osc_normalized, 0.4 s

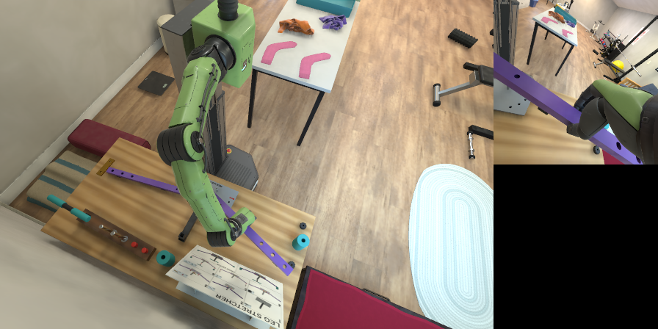R 382 -476 255, 1 -1 -100, 23 97 -1, 24, tips 15 27 125, 20 66 125, 5 65 126, -12 65 121. Base. Camera 471 -689 1139, -19 44 -88, 88 48 5

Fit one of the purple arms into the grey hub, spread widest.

[0.000, 0.001, -0.252, 0.000, 0.000, 0.000, 0.81, 0.000, 0.000, 0.000, 0.000, 0.000, 0.000, 0.000, 0.000, 0.000, 0.000, 0.000, 0.000, 0.000, 0.000, 0.000]
